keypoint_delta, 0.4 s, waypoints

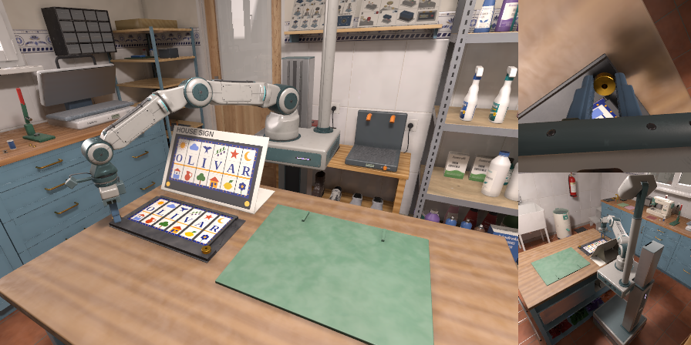R -477 500 756, -1 100 -1, -53 0 85, 24. Base. Camera 531, -1 43 90, 100 3 0

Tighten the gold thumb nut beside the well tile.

R501500498467500520530500483 B500500500
